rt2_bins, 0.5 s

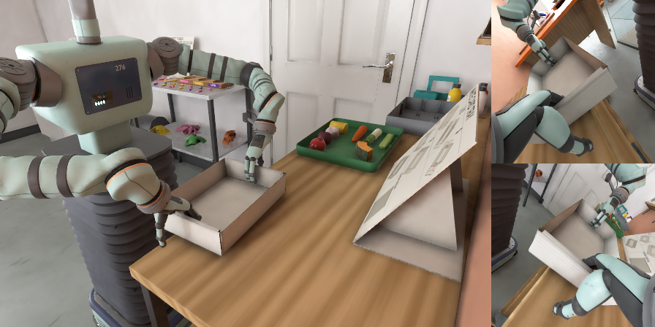R 512 -166 891, -2 -12 -99, 11 99 -12, 54, tips 13 7 105, 17 72 105, 3 75 105. L 494 150 892, -3 12 -99, -21 97 13, 51, tips 12 -7 105, 18 -70 105, 3 -72 105. Base. Camera 951 -472 1315, -55 70 -45, 80 60 -4

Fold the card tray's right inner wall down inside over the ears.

0 158 192 131 128 128 122 146 128 128 128 128 128 128 128 126 127 165 186 132 128 129 123 149 128 128 128 128 128 128 128 128 128 128 128 128
